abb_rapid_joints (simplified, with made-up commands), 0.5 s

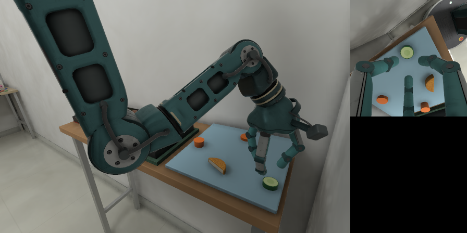R joints 27 1 117 -22 -84 -149, 369 -194 69, 1 0 -100, -46 89 0, 43, tips 0 -30 152, 26 15 152, -26 15 152. Torso joints 778. Base. Camera -25 -260 345, 71 60 -38, 61 -78 -9
MoveAbsJ [27.1,0.7,117.4,-22.0,-83.9,-148.7], v10, fine, tool0;
g_MoveTo 43.2;
Set_thumb [0.0,-29.8,152.3];
Set_index [25.9,15.0,152.0];
Set_middle [-25.9,15.0,152.0];
Set_torso [778.1];
Set_base [0.0,0.0,0.0];

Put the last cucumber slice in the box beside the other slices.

MoveAbsJ [29.9,0.6,114.7,-21.1,-80.7,-149.5], v40, fine, tool0;
g_MoveTo 43.3;
Set_thumb [0.0,-30.0,152.3];
Set_index [25.9,15.4,152.0];
Set_middle [-25.4,14.5,152.0];
Set_base [-0.1,0.0,0.0];
